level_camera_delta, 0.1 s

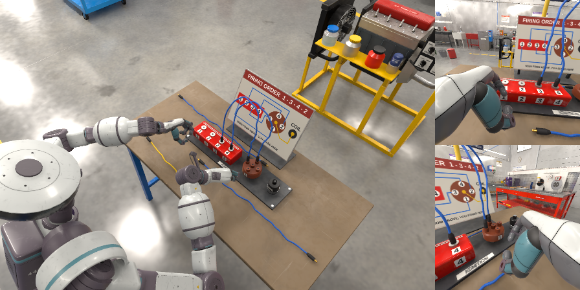R 43 1265 805, 26 84 48, 96 -18 -20, 15, tips 24 33 133, 26 83 136, 9 55 93. L -153 1273 1045, 57 80 -18, -44 12 -89, 15, tips 24 -33 133, 26 -83 135, 9 -54 93. Base. Camera 1369, 0 79 62, 100 0 0

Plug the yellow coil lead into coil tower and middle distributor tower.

R474506481485484500499t500500500i500501499m500500499 L450503514507508513501t500501500i500500500m500500500 B500500500
